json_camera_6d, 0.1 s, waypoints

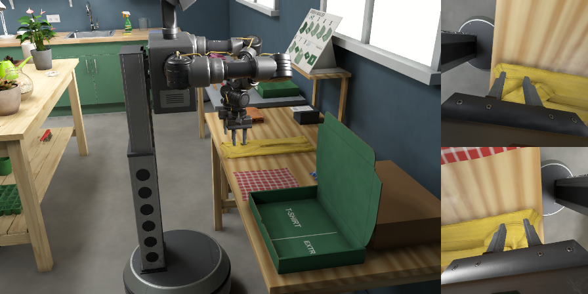R 85 -21 1900, 3 91 41, -98 10 -15, 36. L 48 -76 2033, 2 91 41, 99 -8 12, 36. Base. Camera 1658, -2 -91 -41
{"right": {"position": [0.085, -0.021, 1.900], "rotation": [0.176, 0.401, -0.899, -0.984, 0.097, -0.149], "gripper": 0.036}, "left": {"position": [0.048, -0.076, 2.033], "rotation": [-0.137, -0.404, 0.905, 0.990, -0.076, 0.116], "gripper": 0.036}, "base": [0.000, 0.000, 0.000]}

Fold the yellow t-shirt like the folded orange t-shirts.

{"right": {"position": [0.069, -0.015, 1.904], "rotation": [0.158, 0.403, -0.901, -0.987, 0.089, -0.133], "gripper": 0.036}, "left": {"position": [0.047, -0.071, 2.031], "rotation": [-0.154, -0.402, 0.902, 0.988, -0.083, 0.132], "gripper": 0.036}, "base": [0.000, 0.000, -0.001]}
